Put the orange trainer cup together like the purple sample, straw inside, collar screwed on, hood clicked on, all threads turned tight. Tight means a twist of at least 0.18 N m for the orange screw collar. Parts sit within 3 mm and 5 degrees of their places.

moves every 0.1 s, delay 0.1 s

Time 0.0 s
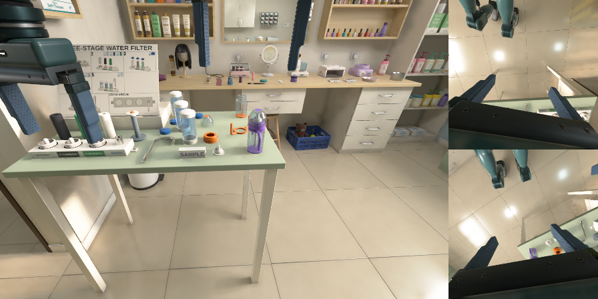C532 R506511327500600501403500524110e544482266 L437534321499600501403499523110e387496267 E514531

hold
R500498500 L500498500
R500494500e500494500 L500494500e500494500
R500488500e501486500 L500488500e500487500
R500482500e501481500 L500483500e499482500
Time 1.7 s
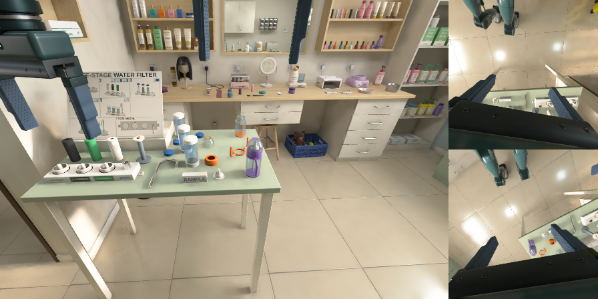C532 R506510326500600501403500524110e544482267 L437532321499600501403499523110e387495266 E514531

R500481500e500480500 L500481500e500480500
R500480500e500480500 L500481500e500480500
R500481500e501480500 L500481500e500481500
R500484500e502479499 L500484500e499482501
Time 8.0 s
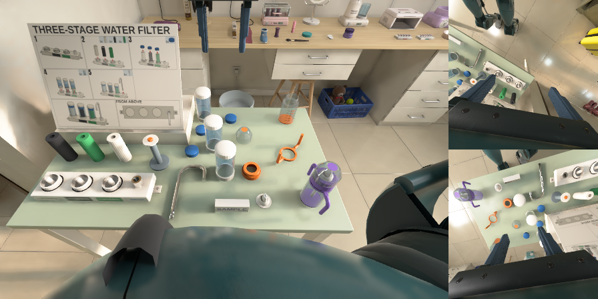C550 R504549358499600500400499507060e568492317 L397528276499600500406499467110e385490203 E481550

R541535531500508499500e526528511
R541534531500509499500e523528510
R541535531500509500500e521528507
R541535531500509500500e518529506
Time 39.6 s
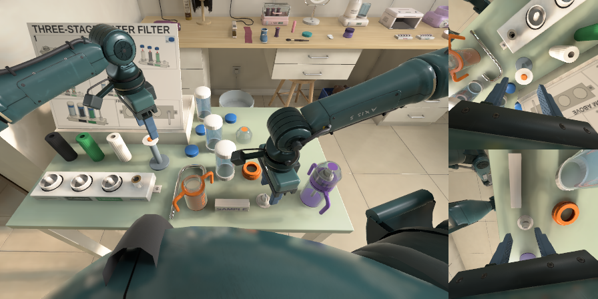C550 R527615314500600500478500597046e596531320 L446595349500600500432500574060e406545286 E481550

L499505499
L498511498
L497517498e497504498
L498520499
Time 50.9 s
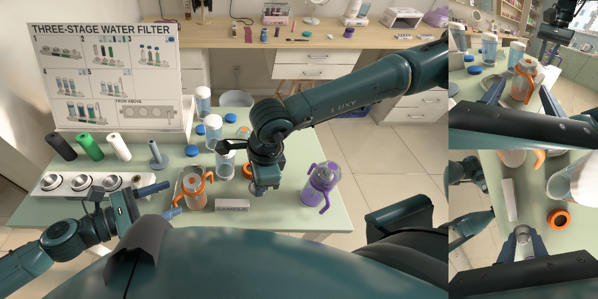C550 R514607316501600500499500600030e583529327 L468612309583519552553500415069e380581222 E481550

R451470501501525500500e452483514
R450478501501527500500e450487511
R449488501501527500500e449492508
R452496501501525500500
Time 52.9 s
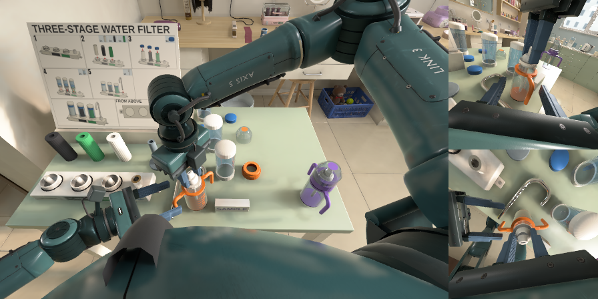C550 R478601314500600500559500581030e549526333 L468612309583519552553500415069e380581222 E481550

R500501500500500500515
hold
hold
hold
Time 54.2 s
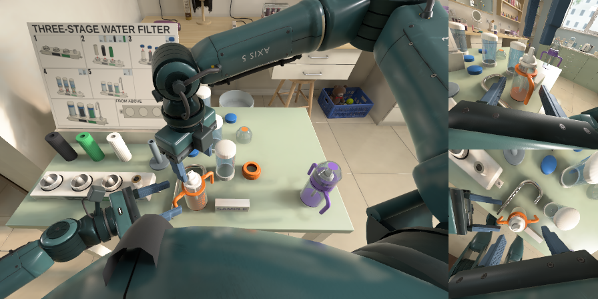C550 R489589321500600500556500583074e563522332 L468612309583519552553500415069e380581222 E481550

R552506531500494500500
R552509530500494500500
R550512529499494500500
R539522523499495500500
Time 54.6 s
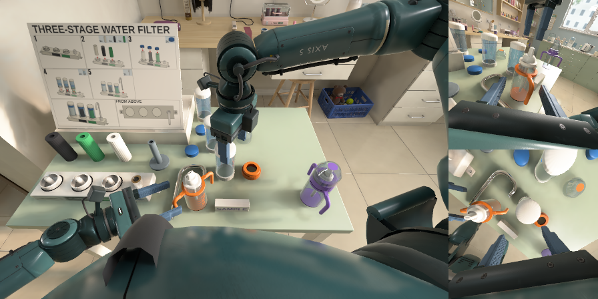C550 R509592333500600500549500587074e586526325 L468612309583519552553500415069e380581222 E481550

R525532515500497500500
R511540507
R503543502e495515504
R500535500
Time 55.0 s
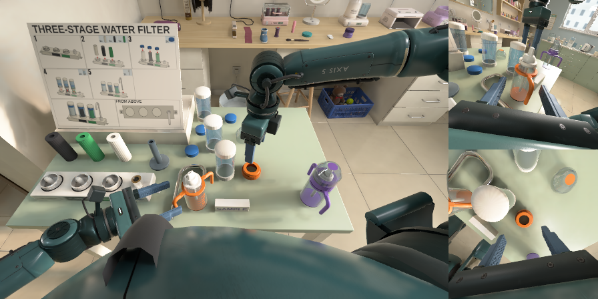C550 R519608339500600499546501589074e589533324 L468612309583519552553500415069e380581222 E481550

R500522500
R500510500
R500503500
hold
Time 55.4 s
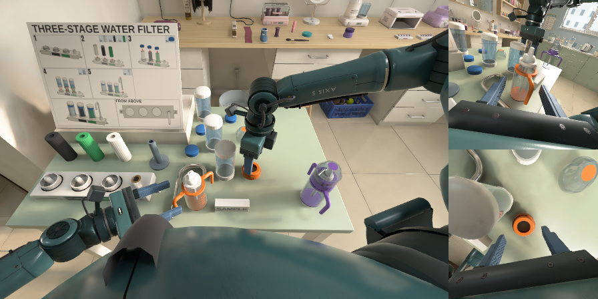C550 R519616339500600499546500589074e588535325 L468612309583519552553500415069e380581222 E481550

hold
R500504500 L504502501
R499510500 L509505503
R499517501 L515507507
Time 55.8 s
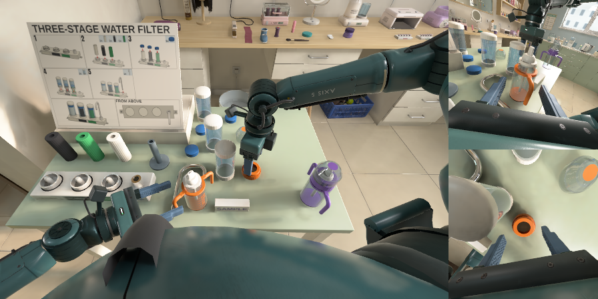C550 R519618339500600500546500589074e588536325 L470613309583519552553500415069e381582224 E481550

R500522501 L520508511
R500522501 L522508512
R500518500 L521505512
R500511500 L516503509
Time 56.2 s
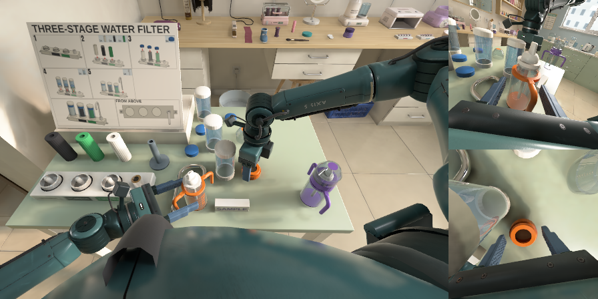C550 R518627339500600499546501589074e586540326 L479616315583518552553500415069e385587232 E481550

R500505500 L510502506
R500502500 L504502503
hold
hold
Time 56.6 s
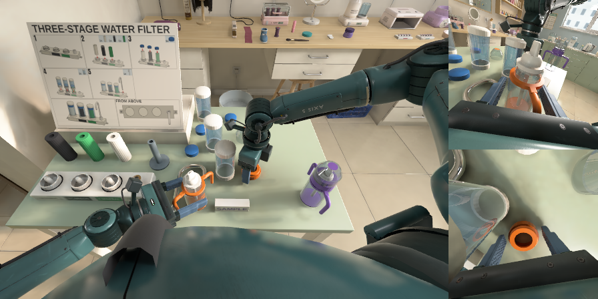C550 R518628340500600500546500589074e585541326 L482617316583519552553500415069e387588235 E481550

hold
R500500500500500500460 L500500500500499500460
R500500500500500500460 L500500500500499500460
R500500500500500500460 L500500499500500500460
R500500500500500500460 L500500500500500500460
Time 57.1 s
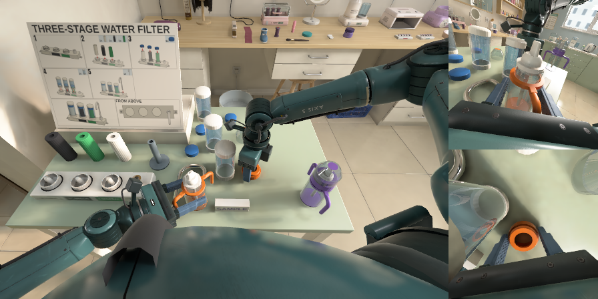C550 R518628340500600500546500589057e585541326 L482617316583519553554500416058e387588234 E481550

R500500500500500500490 L500500500500500500490
R500500500500500500490 L500500500500500500490
R500496500500500500490 L500500500500500500490
R500489500
R500479500
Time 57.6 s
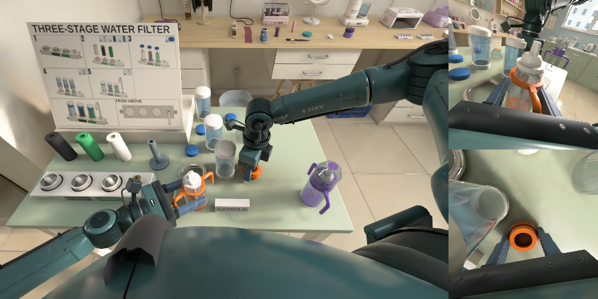C550 R518627340500600500546500589056e586540326 L482617316583519553554500416057e387588234 E481550

R500467500e505482497
R500459500
R499456500
R499456500
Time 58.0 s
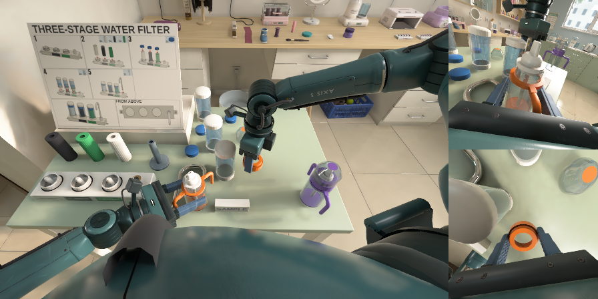C550 R519612340500600500546500589056e589533324 L482617316583519553554500416057e387588234 E481550

R499456499500498500500
R495463497500493500500
R489474493500486499500
R482484489499478499500e484490507
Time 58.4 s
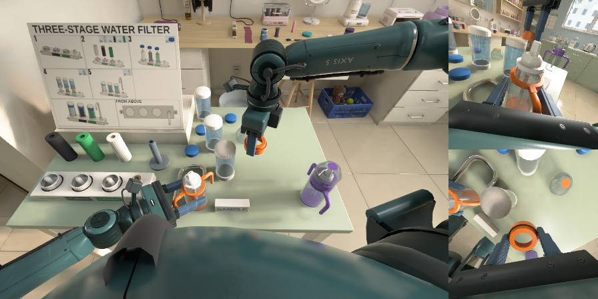C550 R517594339500600500539500592056e589527324 L482617316583519553554500416057e387588234 E481550

R477492486499472500500e479492509
R474497485500469501500e479494509
R474498484500467501500
R474497484499467500500
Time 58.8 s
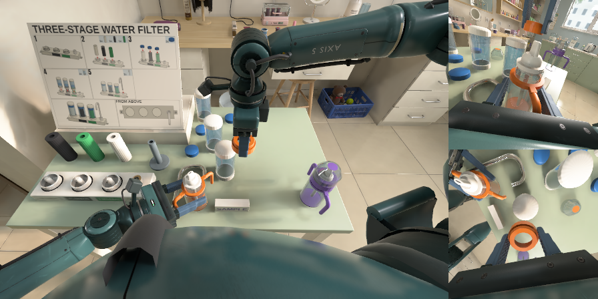C550 R507591332500600501496500600056e579524328 L482617316583519553554500416057e387588234 E481550

R474498484499468500500
R474498484499468501500
R474498485500467501500
R474497485500467501500
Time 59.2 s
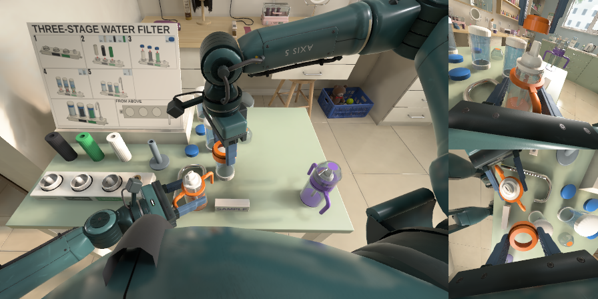C550 R495590325500600500448500585056e568524331 L482617316583519553554500416057e387588234 E481550

R474497484499467500500e471496504
R475498484499468500500
R476499485500470501500
R481500488500475501500
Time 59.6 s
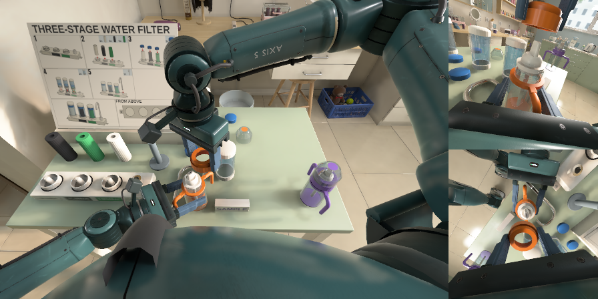C550 R484589317500600500413500550056e555523333 L482617316583519553554500416057e387588234 E481550

R487501492500483500500
R493502496500492500500
R497501499500497500500
hold
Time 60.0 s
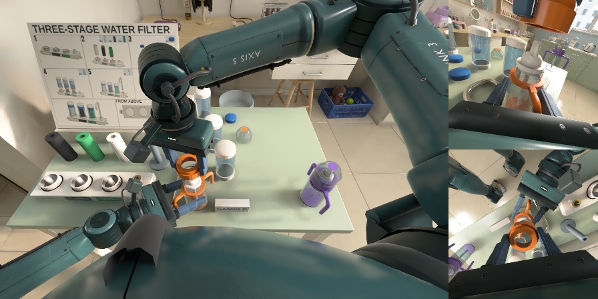C550 R479589314500600501405500530056e551524333 L482617316583519553554500416057e387588234 E481550

hold
hold
R500506500
R500512500
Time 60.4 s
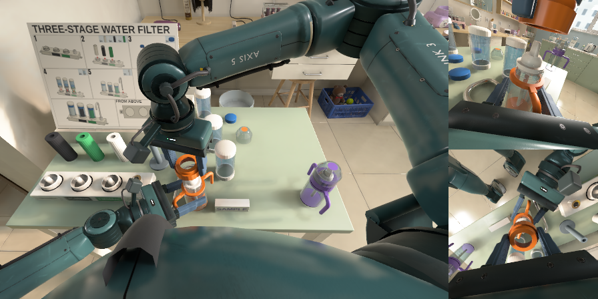C550 R478590314500600501404500529056e551524333 L482617316583519553554500416057e387588234 E481550

R500518501
R499521501
R500518500
R500511500
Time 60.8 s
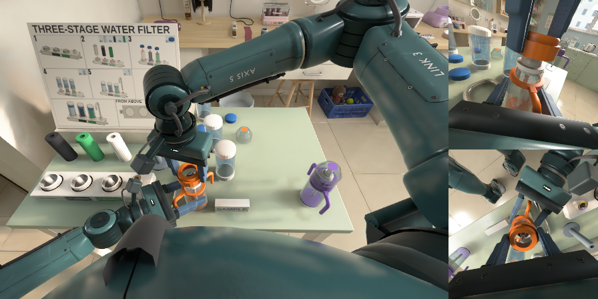C550 R478598314500600501404500529056e550529333 L482617316583519553554500416057e387588234 E481550

R500505500
hold
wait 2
R501501500
R501502500
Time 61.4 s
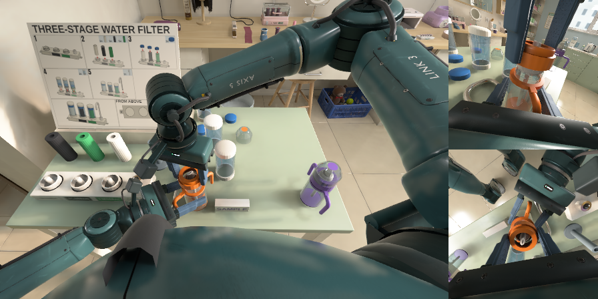C550 R478600314500600501404500529056e550530333 L482617316583519553554500416057e387588234 E481550

R501504499
R501505500
R501505500
R500505500
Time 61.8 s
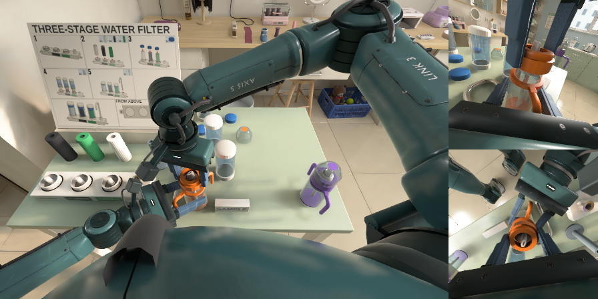C550 R479602314500600501404500529056e550531334 L482617316583519553554500416057e387588234 E481550

R500505500
R500505500
R500505500
hold
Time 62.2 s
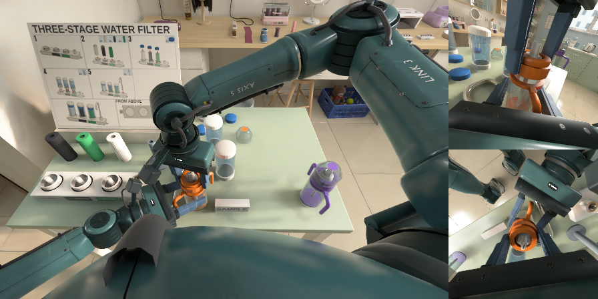C550 R479604314500600501404500529056e549532334 L482617316583519553554499416057e387588234 E481550

R500501500
hold
hold
R500502500499515500500
R500502500500531500500e500498500
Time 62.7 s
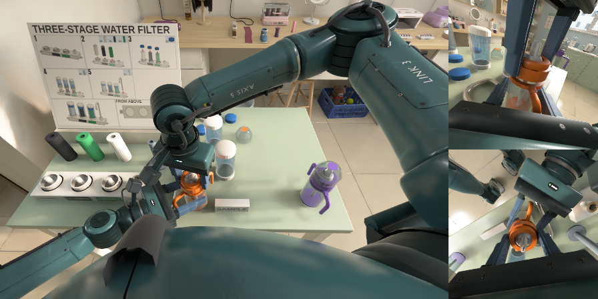C550 R479604314500600501410500544056e549532334 L482617316583519553554499416057e387588234 E481550

R500502500500543500500
R499502501501550499500
R499502501501554499500
R500502501501555500500
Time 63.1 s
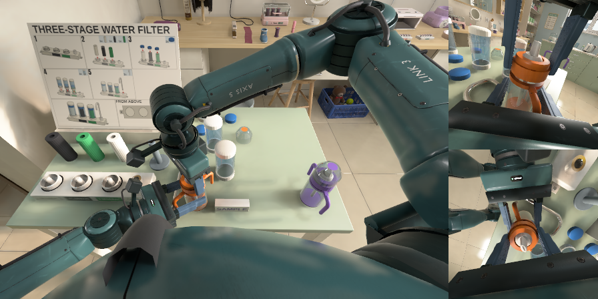C550 R478604314501600500455500589056e549532334 L482617316583518553554500416057e387589234 E481550

R500502501501554500500
R500502502502554499500e499498500
R500502502502555499500
R501502502502555499500
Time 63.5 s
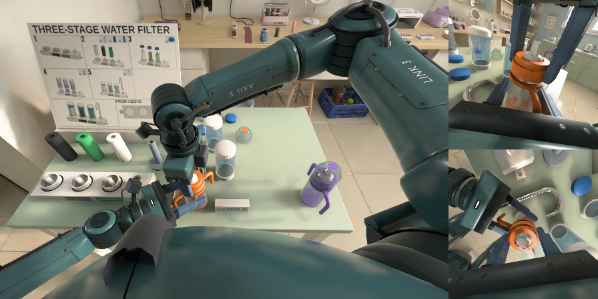C550 R478604314500600499535501594056e550532334 L482617316583518553554500416057e387589234 E481550

R501502502502554499500
R501502502502554498500
R501502502502555498500
R502502502502555498500e499498500
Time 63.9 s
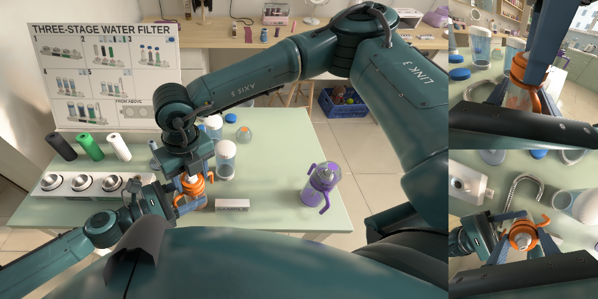C550 R478604315499600499592502538056e550532334 L482617316583518553554500416057e387589234 E481550

R502502502502554498500
R502503501501554497500
R502503501501555497500
R502503501501554497500
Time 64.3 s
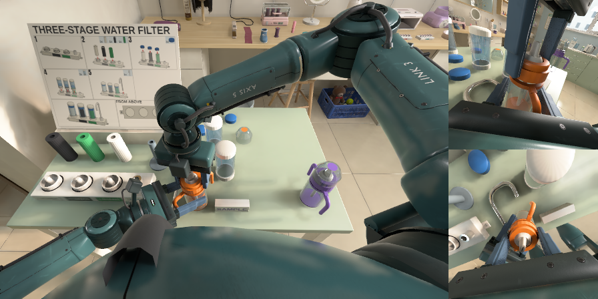C550 R478605315498600499591502458056e551533334 L482617317583518553554499416057e388589234 E481550

R502503500501547497500e497497500
R502503500500537497500
R502502500500521498500
hold
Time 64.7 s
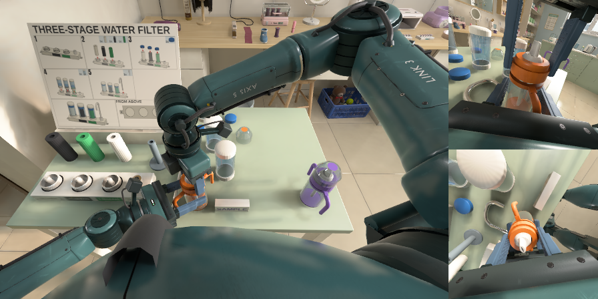C550 R479605315498600500557501418056e551532334 L482617317583518553554499416057e387588234 E481550

hold
hold
R500500500500500500500
hold
hold
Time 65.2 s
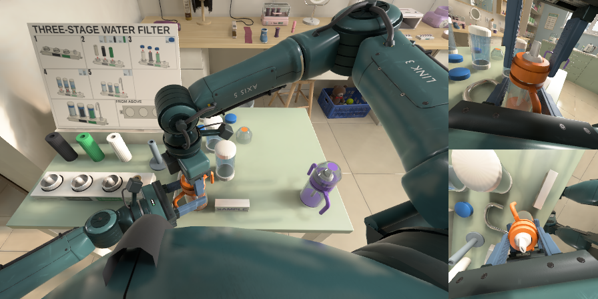C550 R479605314497600500556502417056e551532334 L482617316583518553554499416057e387588234 E481550

hold
R500500500
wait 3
R500500500500500500511
R501501501500500499500
R502502501499501497500
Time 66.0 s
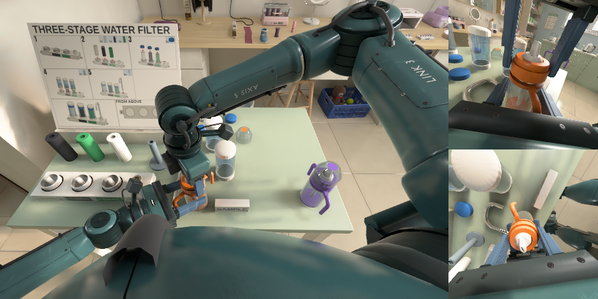C550 R479605315498600501556502417067e551532334 L482617316583519553554500416057e387588234 E481550

hold
R500500499500497500500
R500500500500484500500
R499500500499470500500
